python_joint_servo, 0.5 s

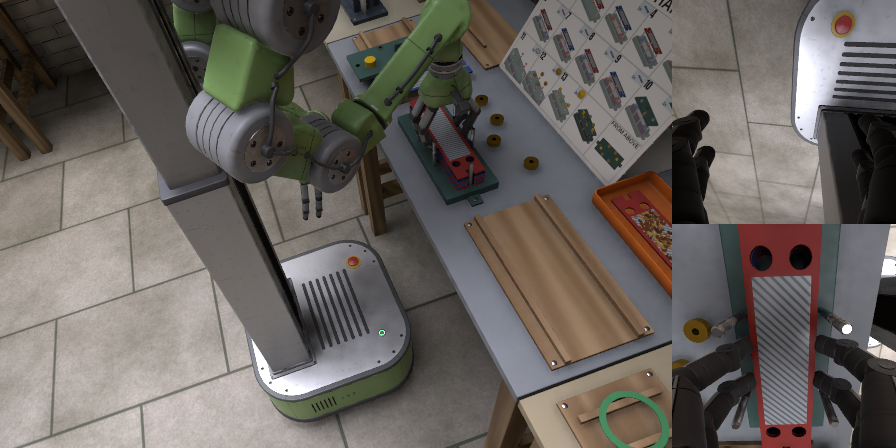R joints -27 -38 66 81 125 141 -27, 356 -55 861, 0 0 -100, -100 1 0, 50, tips 18 -33 146, 18 33 146, -18 33 146, -18 -33 146. L joints -17 -33 2 77 17 -73 129, 66 215 525, -24 12 -96, -2 -99 -12, 126, tips 18 74 147, 18 -74 147, -18 -74 147, -18 74 147. Torso joints 721. Base. Camera 22 -769 1601, 7 62 -78, 94 -29 -15
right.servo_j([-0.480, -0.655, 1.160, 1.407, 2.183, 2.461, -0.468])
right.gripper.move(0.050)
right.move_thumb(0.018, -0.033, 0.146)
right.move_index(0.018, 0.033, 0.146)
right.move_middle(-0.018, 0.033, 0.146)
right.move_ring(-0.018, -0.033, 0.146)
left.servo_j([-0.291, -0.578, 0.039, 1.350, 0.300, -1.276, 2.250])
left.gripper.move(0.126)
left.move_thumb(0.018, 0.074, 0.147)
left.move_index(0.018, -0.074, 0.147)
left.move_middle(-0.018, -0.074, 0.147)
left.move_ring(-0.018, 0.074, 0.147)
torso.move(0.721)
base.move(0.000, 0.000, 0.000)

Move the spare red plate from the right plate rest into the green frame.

right.servo_j([-0.480, -0.645, 1.135, 1.410, 2.198, 2.439, -0.453])
right.gripper.move(0.059)
right.move_thumb(0.019, -0.038, 0.146)
right.move_index(0.018, 0.038, 0.146)
right.move_middle(-0.018, 0.038, 0.146)
right.move_ring(-0.018, -0.038, 0.146)
